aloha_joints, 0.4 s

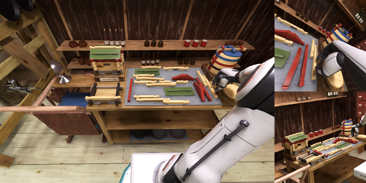R joints 47 15 106 43 33 -78, 569 -395 77, 14 -3 -99, 95 -28 14, 26, tips 21 43 176, 34 90 178, 9 90 178, -14 57 94, -30 55 85. Torso joints 369. Base. Camera 20 154 634, 67 0 -74, -1 -100 0
[0.826, 0.259, 1.845, 0.748, 0.572, -1.367, 0.19, 0.021, 0.043, 0.176, 0.034, 0.090, 0.178, 0.009, 0.090, 0.178, -0.014, 0.057, 0.094, -0.030, 0.055, 0.085, 0.369, 0.000, 0.000, 0.000]

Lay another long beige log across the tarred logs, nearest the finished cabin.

[0.733, 0.228, 1.871, 0.334, 0.368, -0.640, 0.19, 0.021, 0.043, 0.176, 0.033, 0.090, 0.178, 0.009, 0.090, 0.178, -0.014, 0.057, 0.094, -0.030, 0.055, 0.085, 0.369, 0.000, 0.000, 0.000]
